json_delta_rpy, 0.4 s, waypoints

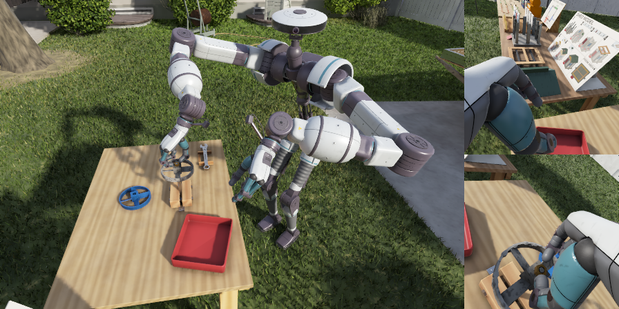R 784 0 1064, 0 2 -100, 100 -2 0, 13, tips 24 35 133, 26 82 135, 9 54 92. L 758 360 1169, 55 -34 -77, -52 -86 1, 34, tips 21 -20 153, 22 -95 154, 8 -54 93. Base. Camera 1174 859 1786, -51 -63 -59, -78 62 1

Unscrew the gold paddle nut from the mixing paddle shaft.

{"right": {"position": {"x": -3.4, "y": 1.7, "z": -3.8}, "rotation": {"roll": -0.8, "pitch": 0.0, "yaw": -52.2}, "thumb": {"thumb_x": 0.2, "thumb_y": -0.5, "thumb_z": -0.5}, "index": {"index_x": 0.4, "index_y": 0.6, "index_z": 0.3}, "middle": {"middle_x": 0.0, "middle_y": 0.0, "middle_z": 0.2}}, "left": {"position": {"x": 0.2, "y": 0.7, "z": -1.0}, "rotation": {"roll": -0.1, "pitch": 0.0, "yaw": 0.0}, "grip": 0.29, "thumb": {"thumb_x": 0.3, "thumb_y": 0.2, "thumb_z": 0.0}, "index": {"index_x": -0.1, "index_y": -0.2, "index_z": 0.0}, "middle": {"middle_x": 0.0, "middle_y": 0.0, "middle_z": 0.4}}, "base": {"forward": -0.1, "left": 0.1, "turn_left": 0.0}}
